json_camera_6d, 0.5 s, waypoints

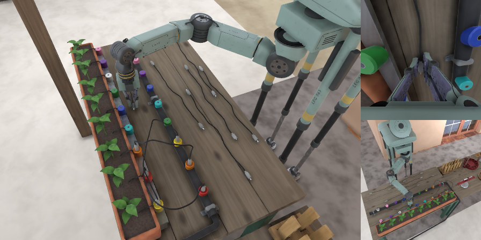R -204 -77 1106, 1 66 75, 97 -19 15, 11. Base. Camera 841, 0 -63 -78
{"arm": {"position": [-0.204, -0.077, 1.106], "rotation": [-0.237, -0.726, 0.646, 0.971, -0.186, 0.147], "gripper": 0.011}, "base": [0.000, 0.000, 0.000]}

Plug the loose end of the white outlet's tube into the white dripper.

{"arm": {"position": [-0.218, -0.147, 1.063], "rotation": [-0.688, -0.538, 0.487, 0.726, -0.519, 0.452], "gripper": 0.000}, "base": [0.000, 0.000, 0.000]}
